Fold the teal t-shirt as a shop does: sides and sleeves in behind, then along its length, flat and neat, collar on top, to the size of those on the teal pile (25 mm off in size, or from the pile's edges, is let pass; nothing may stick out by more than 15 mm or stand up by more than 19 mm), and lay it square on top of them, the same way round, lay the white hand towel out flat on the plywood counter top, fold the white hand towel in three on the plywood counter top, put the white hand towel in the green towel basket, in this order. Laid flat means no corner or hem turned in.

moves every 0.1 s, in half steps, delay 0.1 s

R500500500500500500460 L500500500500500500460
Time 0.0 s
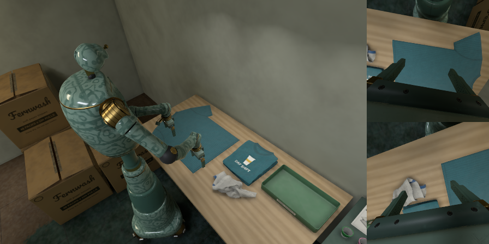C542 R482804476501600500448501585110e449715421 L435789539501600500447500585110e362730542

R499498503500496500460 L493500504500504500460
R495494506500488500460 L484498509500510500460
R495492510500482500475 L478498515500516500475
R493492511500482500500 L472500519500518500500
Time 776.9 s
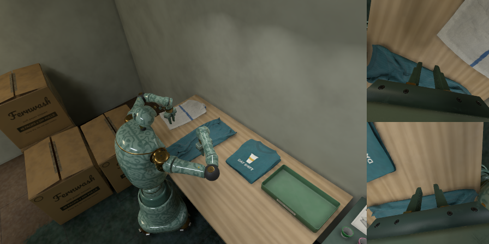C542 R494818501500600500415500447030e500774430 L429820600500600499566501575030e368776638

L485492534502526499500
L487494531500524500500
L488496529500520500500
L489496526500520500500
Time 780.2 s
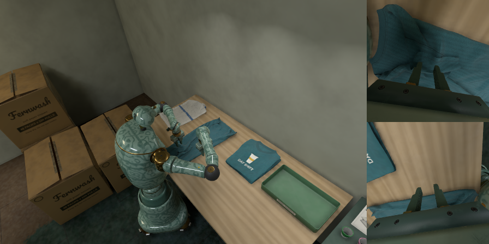C542 R494818501500600500415500447030e500774430 L442844550500600501575500566030e414791616

L498536501
L500536500
L500532500
L497530499
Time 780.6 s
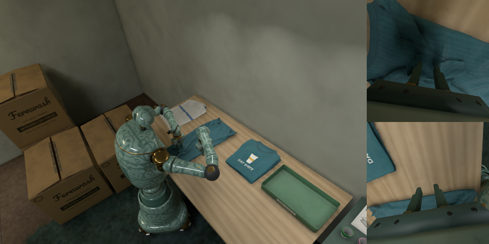C542 R494818501500600500415500447030e500774430 L443852550500600501575500566030e412798615

L497528499
L500524500
L500514500
L498504501
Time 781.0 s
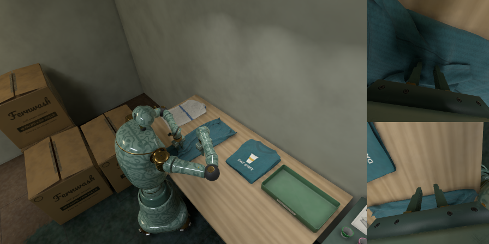C542 R494818501500600500415500447030e500774430 L442857550500600500575500566030e411802614

hold
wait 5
L500502500
hold
hold
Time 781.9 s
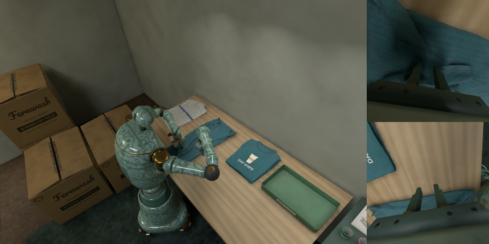C542 R494818501500600500415500447030e500774430 L442857550500600500575500566030e410802614

hold
L500502500e496510499
hold
L497502499
hold
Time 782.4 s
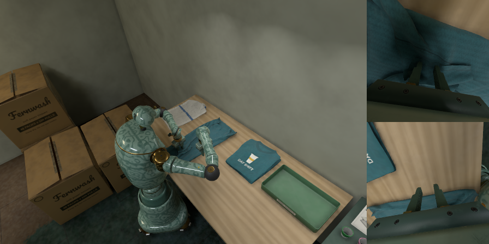C542 R494818501500600500415500447030e500774430 L443857550500600500575500566030e410803614

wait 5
L500502500
L500504500
hold
hold
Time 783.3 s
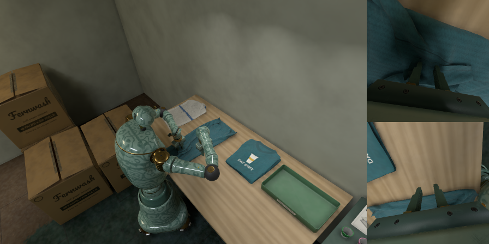C542 R494818501500600500415500447030e500774430 L443857550500600501575500566030e410803614

hold
L498502501500500500497
hold
L497502499498500501497
L499502498
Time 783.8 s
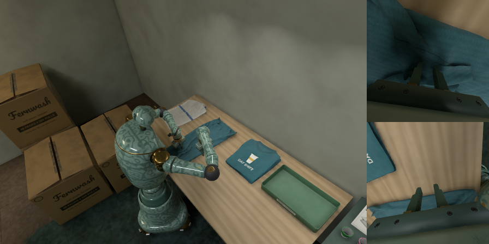C542 R494818501500600500415500447030e500774430 L442857550500600500575500566025e410803614

L500502500500500500497
hold
L497502499501500502497
hold
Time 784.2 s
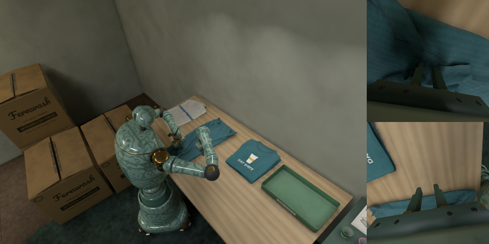C542 R494818501500600500415500447030e500774430 L442858550500600501575499566019e410803614

L499500498498500501497
hold
L497502499500500500497
hold
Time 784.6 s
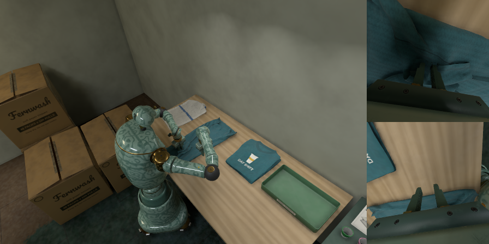C542 R494818501500600500415500447030e500774430 L442858550500600500575500566014e410803614

L499500498500500500497
hold
L500502500500500500497
hold
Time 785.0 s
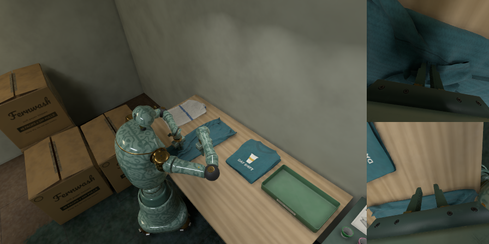C542 R494818501500600500415500447030e500774430 L443858550500600501575499566008e410803614

L497500499500500500497
hold
hold
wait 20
L500488500498498501497
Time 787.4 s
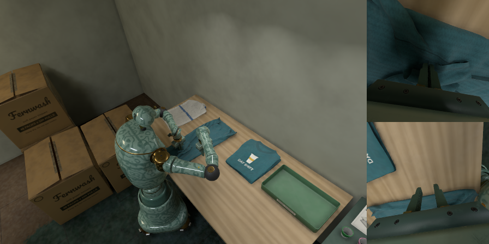C542 R494818501500600500415500447030e500774430 L442858550500600501575499566004e410803614

L500474500
L498464501500496500500
L499458503501494502505
L499454503499494503500
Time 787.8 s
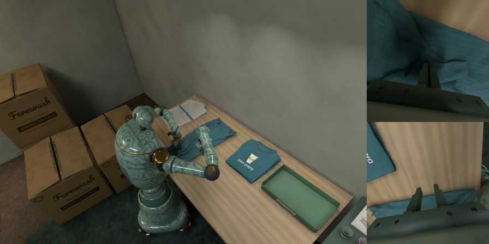C542 R494818501500600500415500447030e500774430 L442852550500600500573500568003e412797615

L497450505498494501500
L491444518500492500500
L482438531500490500500e482450529
L474438546500488500500e464452538
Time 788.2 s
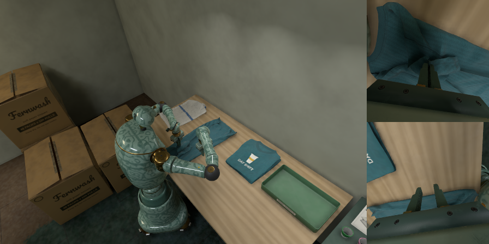C542 R494818501500600500415500447030e500774430 L441840553500600499569500572003e410786620

L470444558501488502500e448454543
L467458563501488502500e438464544
L465474561501488502500e431480542
L463490564501490502500
